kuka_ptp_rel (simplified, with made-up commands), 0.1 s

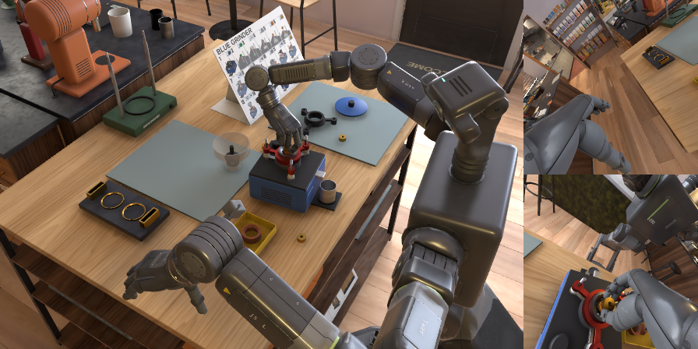R joints 104 26 -112 57 135 -108 -133, 491 -213 181, 0 0 -100, -95 30 0, 17, tips 15 29 124, 24 61 125, 6 62 125, -10 41 65, -21 40 59. L joints 11 110 17 94 107 -78 9, 399 487 408, 0 0 -100, -100 0 0, 96, tips 15 12 123, 21 -106 124, 4 -106 125, -13 -107 122, -28 -104 102. Torso joints 295. Base. Camera 27 858 1142, 34 -65 -68, -90 -44 -2

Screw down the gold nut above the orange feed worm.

R: PTP_REL {A1 0.15, A2 3.62, A3 -0.19, A4 3.70, A5 1.67, A6 6.83, A7 9.10}
R: GRIP(1.6)
R: SET_thumb({thumb_x 0.4, thumb_y 1.5, thumb_z -0.3})
R: SET_index({index_x -0.4, index_y -1.1, index_z -0.7})
R: SET_middle({middle_x -0.9, middle_y -1.2, middle_z 0.3})
R: SET_little({little_x 0.2, little_y 0.0, little_z -1.5})
L: PTP_REL {A1 0.04, A2 -0.52, A3 -0.40, A4 0.47, A5 -0.52, A6 0.25, A7 0.19}
SET_torso({t1 4.0})
